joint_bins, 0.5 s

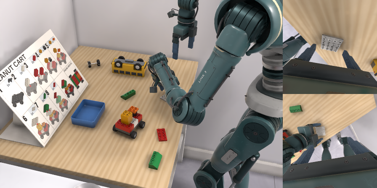R joints 121 -4 -134 107 -62 42 -94, 352 14 214, 0 0 -100, 0 -100 0, 110. L joints 13 24 -37 99 48 -83 119, 359 79 33, -7 -41 -91, 99 -15 -1, 88. Torso joints 467. Base. Camera -220 1039 840, 49 -64 -59, -79 -61 1

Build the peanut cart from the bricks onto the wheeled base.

128 128 128 128 128 128 128 255 126 127 127 120 126 135 122 203 128 128 128 128
